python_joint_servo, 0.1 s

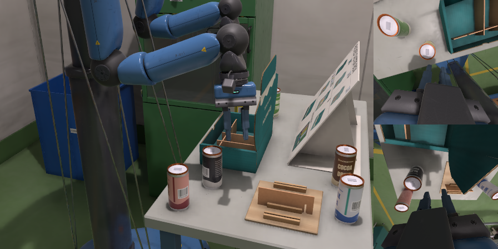R joints -7 -6 117 -11 -105 -104, 415 -217 1006, 12 -17 -98, 95 31 6, 30. L joints -6 -23 133 3 -108 -20, 289 184 1011, 3 -5 -100, -46 -89 3, 22. Torso joints 845. Base. Camera 626 -1092 1447, -33 85 -42, 94 35 -2
right.servo_j([-0.115, -0.098, 2.037, -0.185, -1.835, -1.821])
right.gripper.move(0.030)
left.servo_j([-0.101, -0.402, 2.322, 0.050, -1.882, -0.356])
left.gripper.move(0.022)
torso.move(0.845)
base.move(0.000, 0.000, 0.000)

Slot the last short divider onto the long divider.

right.servo_j([-0.089, -0.031, 1.975, -0.192, -1.869, -1.687])
